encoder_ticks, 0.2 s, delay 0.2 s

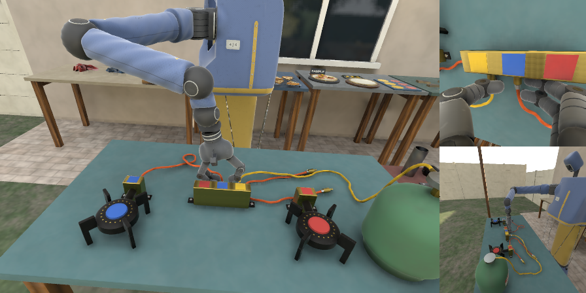R joints 86 40 -98 108 -67 -1 -105, 719 -108 60, 1 25 -97, -15 -96 -25, 31, tips 0 -27 158, 15 29 160, -15 25 160. Torso joints 768. Base. Camera 1338 -171 575, -86 6 -51, 4 100 4
3024,2506,930,3271,1287,2035,848,31,0,-27,158,15,29,160,-15,25,160,768,0,0,2048

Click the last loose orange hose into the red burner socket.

3103,2424,839,3404,1366,1767,1150,31,0,-27,159,15,26,160,-15,25,160,767,0,0,2048
